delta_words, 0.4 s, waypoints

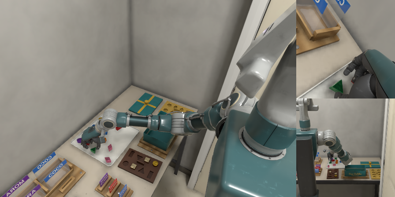R -253 787 575, 0 100 0, -100 0 2, 24, tips 15 20 124, 15 74 125, 6 43 74, -10 40 66, -21 39 60. Base. Camera 1628, 2 63 78, 100 -4 0

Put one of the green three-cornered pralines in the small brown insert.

R down 15 away 1 close 10t500507500i500492500m500500500r500500500l500500500 B500500500
